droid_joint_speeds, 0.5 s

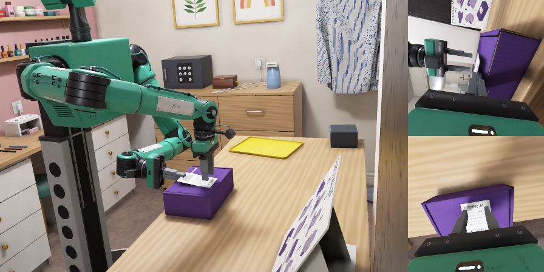R joints 91 25 -110 94 90 -71 62, 586 -84 110, -1 0 -100, 12 -99 0, 40. L joints 29 3 -86 99 -54 -97 -6, 491 -94 93, 98 12 -14, -13 -2 -99, 0. Torso joints 679. Base. Camera 1161 -1123 586, -47 84 -28, 88 46 -8

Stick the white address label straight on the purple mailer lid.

[-0.06, -0.01, -0.03, -0.02, -0.06, 0.05, 0.01, 0.64, 0.00, 0.00, 0.00, 0.00, 0.00, 0.00, 0.00, 1.00, 0.000, 0.000, 0.000, 0.000]
